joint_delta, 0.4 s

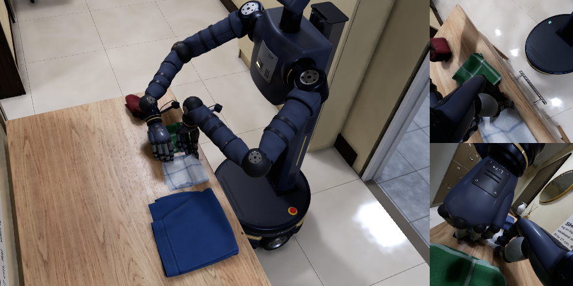R joints 58 17 -74 69 122 -44 -70, 537 103 829, -5 50 -86, 3 87 50, 0, tips 15 37 125, 22 51 126, 5 52 127, -13 48 122, -28 49 109. L joints 66 31 -79 108 68 -88 -17, 440 102 829, 5 53 -85, -3 85 53, 0, tips 20 -41 125, 21 -54 127, 5 -47 125, -13 -47 122, -28 -49 109. Torso joints 652. Base. Camera 838 1079 2046, -30 -60 -74, -92 38 6

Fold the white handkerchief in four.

R501500501499501499500533t500484500i498521499m499518498r501516499l500521500 L500500500501501500501532t494519500i500481500m499479500r500481500l499481500 B500500500
